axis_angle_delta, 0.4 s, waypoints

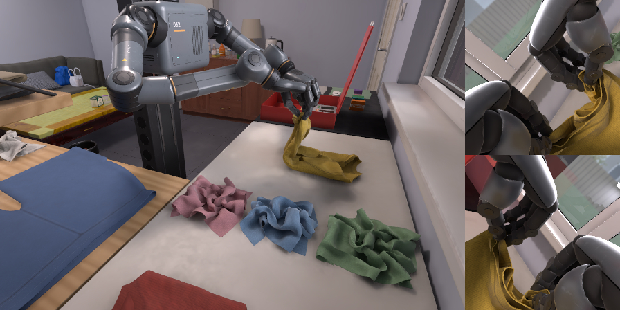R 627 -83 937, 35 5 -93, 78 54 32, 0, tips 17 44 121, 24 57 125, 6 56 125, -13 49 121. L 617 16 936, 35 3 -94, -90 30 -32, 0, tips 17 -47 120, 25 -59 125, 6 -56 124, -13 -53 121. Base. Camera 840 -844 1199, -46 75 -47, 85 52 0

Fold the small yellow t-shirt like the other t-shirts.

right position: 1.8 0.2 0.1; rotation: -0.13 -0.99 -0.02 1.2; thumb: 0.5 2.9 -1.6; index: -0.2 -2.3 -1.0; middle: 0.0 -1.2 -0.6; ring: 0.0 0.0 0.0
left position: 1.8 0.1 0.2; rotation: -0.06 -1.00 -0.04 1.2; thumb: 0.4 -2.4 -1.3; index: -0.2 2.2 -0.9; middle: 0.0 1.0 -0.4; ring: 0.0 0.1 0.0
base: 0.0 0.0 0.0
